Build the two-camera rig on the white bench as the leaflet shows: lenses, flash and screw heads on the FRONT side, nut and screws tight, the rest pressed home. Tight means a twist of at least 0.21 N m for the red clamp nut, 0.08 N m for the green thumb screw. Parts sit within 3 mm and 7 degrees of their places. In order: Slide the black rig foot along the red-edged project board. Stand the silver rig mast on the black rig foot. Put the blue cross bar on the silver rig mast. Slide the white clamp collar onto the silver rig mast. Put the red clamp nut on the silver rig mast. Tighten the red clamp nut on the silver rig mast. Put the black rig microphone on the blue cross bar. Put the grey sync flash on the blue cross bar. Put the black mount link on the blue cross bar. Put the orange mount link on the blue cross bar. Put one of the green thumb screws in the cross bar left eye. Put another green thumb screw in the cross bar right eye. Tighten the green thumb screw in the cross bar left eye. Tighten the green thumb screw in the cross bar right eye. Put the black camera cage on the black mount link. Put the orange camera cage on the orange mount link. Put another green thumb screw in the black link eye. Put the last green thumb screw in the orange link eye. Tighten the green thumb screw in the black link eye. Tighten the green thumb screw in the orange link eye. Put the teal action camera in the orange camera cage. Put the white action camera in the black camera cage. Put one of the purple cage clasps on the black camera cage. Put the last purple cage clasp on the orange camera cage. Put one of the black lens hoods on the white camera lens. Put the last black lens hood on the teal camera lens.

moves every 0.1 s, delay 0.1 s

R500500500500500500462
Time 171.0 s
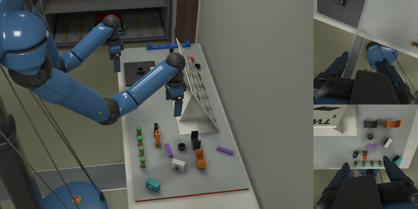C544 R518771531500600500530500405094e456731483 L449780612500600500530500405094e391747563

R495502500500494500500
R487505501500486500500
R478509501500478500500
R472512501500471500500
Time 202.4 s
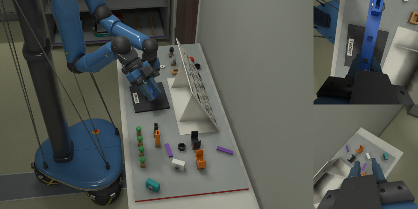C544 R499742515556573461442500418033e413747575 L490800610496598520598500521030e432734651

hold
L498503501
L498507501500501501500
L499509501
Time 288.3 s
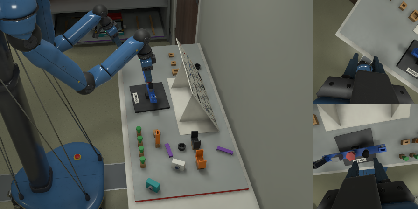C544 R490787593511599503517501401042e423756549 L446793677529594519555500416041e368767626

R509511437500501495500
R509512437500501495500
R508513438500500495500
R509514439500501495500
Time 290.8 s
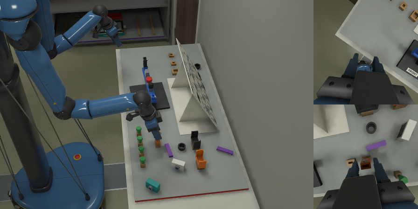C544 R502815530529596504514500401042e406766524 L446793677529594519555500416041e368767626

R501500501500500499500
R501500501500500499472
hold
hold
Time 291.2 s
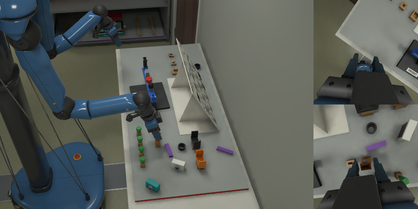C544 R502815530530595504514500401042e406766524 L446793677529594519555500416041e368767626

hold
hold
hold
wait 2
R501491501
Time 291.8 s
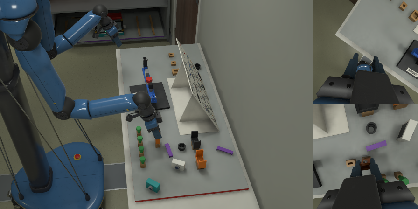C544 R502815530530595504514500401025e406766524 L446793677529594519555500416041e368767626

R501481501
R501475503
R500472507
R499466521
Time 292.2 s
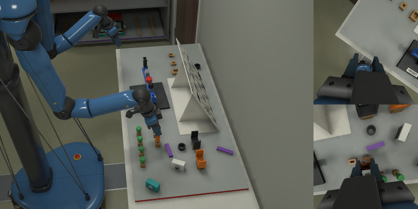C544 R502808530530595504514500401025e407766524 L446793677529594519555500416041e368767626

R498462536499499501500
R497464546499498501500
R496467552
R495471555500499500500
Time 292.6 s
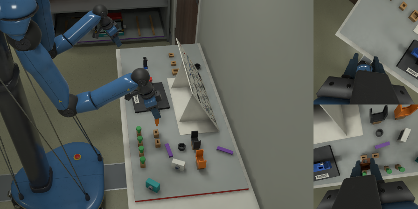C544 R501792543530595504515499401025e411764528 L446793677529594519555500416041e368767626

R495473557500498500500
R495477557
R496482555500498501500
R497495544
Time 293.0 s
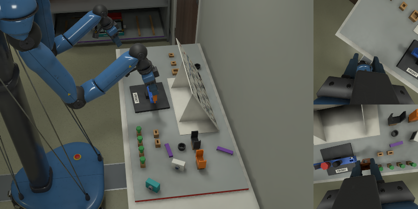C544 R498779568530595504517499401025e418761537 L446793677529594519555500416041e368767626

R498508530500499500500
R499515515
R500515505
R501509500
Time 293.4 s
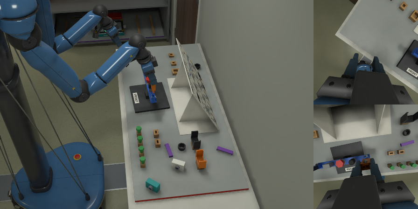C544 R497780581529596504518498402025e419760543 L446793677529594519555500416041e368767626

R501504500
hold
hold
hold
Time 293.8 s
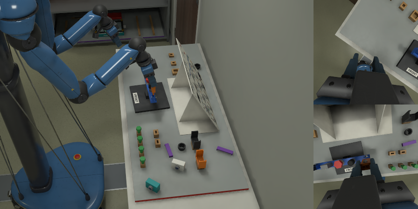C544 R497783581529596505518499402025e418760542 L446793677529594519555500416041e368767626

hold
R501505501499500500500
R500510502
R500513502
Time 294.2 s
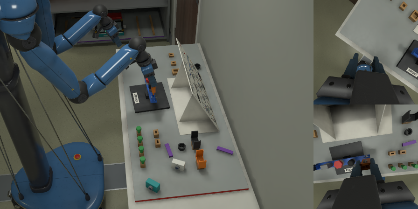C544 R497783581529596504518498402025e418760542 L446793677529594519555500416041e368767626

R501514501
R501514501
R501513501
R501509501
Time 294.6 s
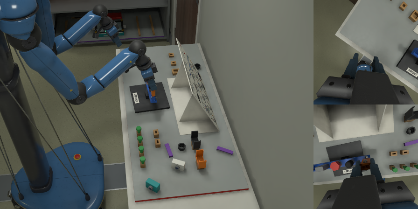C544 R497789581529596504518498402025e416761541 L446793677529594519555500416041e368767626

hold
hold
hold
R501502502500500501510
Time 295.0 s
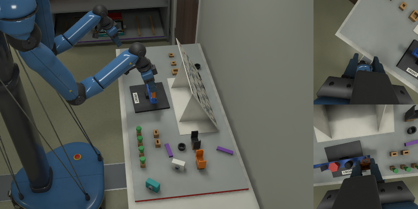C544 R497791581530595503518498402025e416761541 L446793677529594519555500416041e368767626

hold
hold
hold
hold
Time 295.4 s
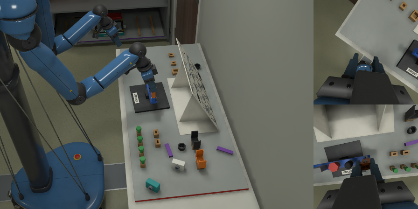C544 R497791581529596503518498402029e416761541 L446793677529594519555500416041e368767626

hold
R499494501 L503502492500503501497
R495483501 L508503475500508502500
R492477496 L512504459500513503500
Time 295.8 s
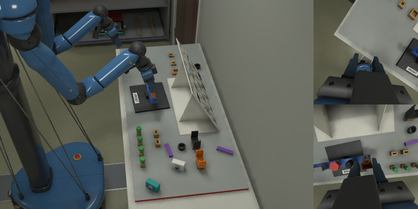C544 R496789581529596503518498402035e416761541 L447793674529594518552501415041e367767626

R491478488500500502503 L514505448500517505500
R491488474499500504500 L515505442500519505500
R491501459499501506500 L517505441500519505500
R492511449499502507500 L517505440500519505500
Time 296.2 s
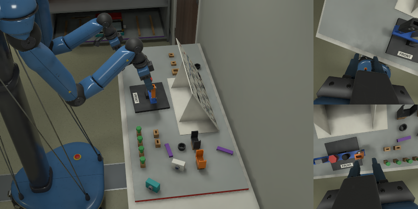C544 R492781572526597503518498402037e416762539 L453795651526596513529505404038e365767628

R493517446499502507500 L517505440500519505500
R493521446499501507500 L516506440500519505500
R493523446499501507500 L516506441499519505500
R494523447498501507500 L516506441499519505500
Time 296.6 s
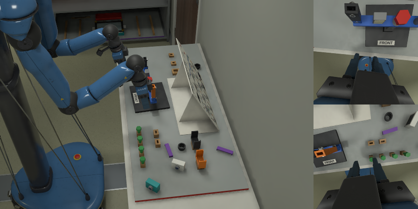C544 R488789548515599502516500401038e410764530 L460797624521597508500508400038e372768631

R494525448498502507500 L516505440500519505500
R495528450498502507500 L516505440500519505500
R495531452499501507500 L516506441499519505500
R496530460499501505500 L516507441499519505500
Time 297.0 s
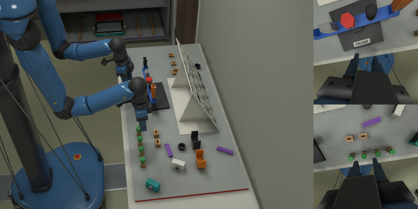C544 R485800525504600500514500401038e407766525 L466799597516599503471508404038e385767626

R497528475499501503500 L516507441500519505500
R499521488498501502500 L516507441500519505500
L516508441500519505500
R501502501 L515509442500520505500
